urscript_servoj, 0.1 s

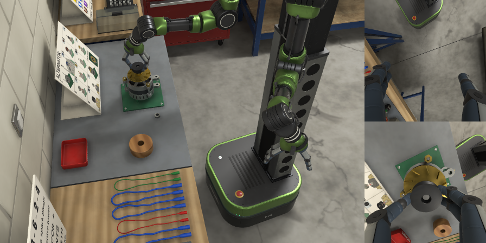R joints 3 3 96 -17 -64 -151, 540 -277 192, -2 2 -100, -87 49 3, 42, tips 0 -30 145, 12 29 146, -12 29 147. L joints 52 -14 124 -42 -106 -101, 199 481 256, 0 0 -100, -81 59 0, 126, tips 0 75 145, 12 -74 147, -12 -74 147. Torso joints 832. Base. Camera 798 1129 1439, -20 -62 -76, -94 34 -3
servoj([0.0610, 0.0541, 1.6739, -0.3050, -1.1242, -2.6409]) # right
rq_move(169) # right
set_thumb([0.000, -0.030, 0.145]) # right
set_index([0.012, 0.029, 0.146]) # right
set_middle([-0.012, 0.029, 0.147]) # right
servoj([0.8988, -0.2498, 2.1620, -0.7304, -1.8567, -1.7636]) # left
rq_move(0) # left
set_thumb([0.000, 0.075, 0.145]) # left
set_index([0.012, -0.074, 0.147]) # left
set_middle([-0.012, -0.074, 0.147]) # left
set_torso([0.832])
set_base([0.000, 0.000, 0.0000])

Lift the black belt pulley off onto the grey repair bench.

servoj([0.0723, 0.0589, 1.7498, -0.2904, -1.2005, -2.6744]) # right
rq_move(199) # right
set_thumb([0.000, -0.015, 0.141]) # right
set_index([0.012, 0.016, 0.144]) # right
set_middle([-0.012, 0.016, 0.144]) # right
